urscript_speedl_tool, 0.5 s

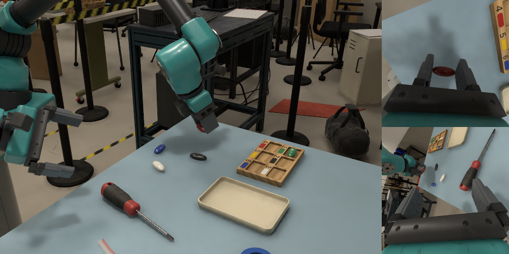R -225 350 621, 88 39 27, -2 60 -80, 94. L 39 428 884, 38 90 20, 45 1 -89, 44. Camera 1289, 0 45 89, 100 0 0

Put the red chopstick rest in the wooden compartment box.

speedl(in_tool([0.000, 0.000, 0.000, 0.00, 0.00, 0.00]), a=5) # right
rq_move(0) # right
speedl(in_tool([0.097, 0.095, 0.027, -0.32, 0.01, 0.65]), a=5) # left
rq_move(150) # left
